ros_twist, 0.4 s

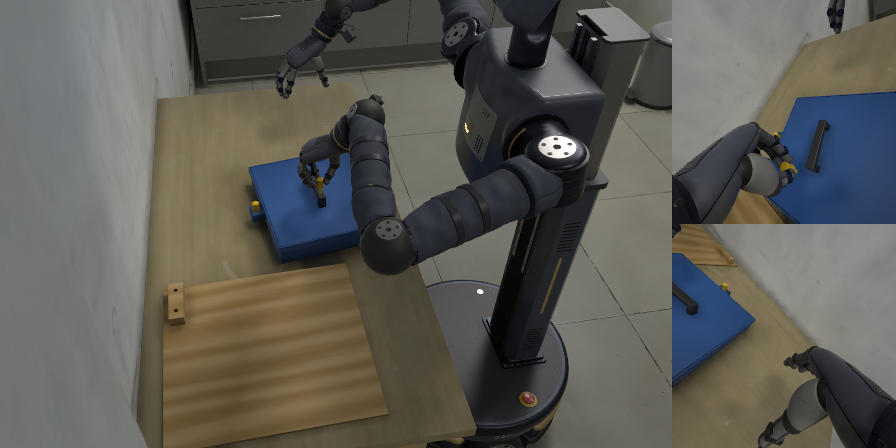R 424 -423 163, 0 0 -100, 97 25 0, 96, tips 15 -12 123, 21 102 125, 4 107 125, -13 107 121, -28 104 102. L 438 -60 155, 0 0 -100, -83 55 0, 7, tips 16 -37 124, 21 -58 125, 4 -60 125, -12 -53 122, -27 -55 109. Base. Camera 595 1012 1040, -13 -72 -69, -98 17 0

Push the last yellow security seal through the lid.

right_twist: {linear: {x: 0.000, y: 0.000, z: 0.000}, angular: {x: 0.00, y: 0.00, z: 0.00}}
right_gripper: {position: 0.096}
right_thumb: {thumb_x: 0.000, thumb_y: 0.000, thumb_z: 0.000}
right_index: {index_x: 0.000, index_y: 0.000, index_z: 0.000}
right_middle: {middle_x: 0.000, middle_y: 0.000, middle_z: 0.000}
right_ring: {ring_x: 0.000, ring_y: 0.000, ring_z: 0.000}
right_little: {little_x: 0.000, little_y: 0.000, little_z: 0.000}
left_twist: {linear: {x: -0.234, y: -0.147, z: -0.014}, angular: {x: 0.00, y: 0.00, z: -0.52}}
left_gripper: {position: 0.000}
left_thumb: {thumb_x: -0.005, thumb_y: 0.009, thumb_z: 0.004}
left_index: {index_x: 0.001, index_y: -0.002, index_z: 0.003}
left_middle: {middle_x: 0.000, middle_y: 0.000, middle_z: 0.000}
left_ring: {ring_x: 0.000, ring_y: 0.000, ring_z: 0.000}
left_little: {little_x: 0.000, little_y: 0.000, little_z: 0.000}
cmd_vel: {linear: {x: 0.000, y: 0.000}, angular: {z: 0.000}}
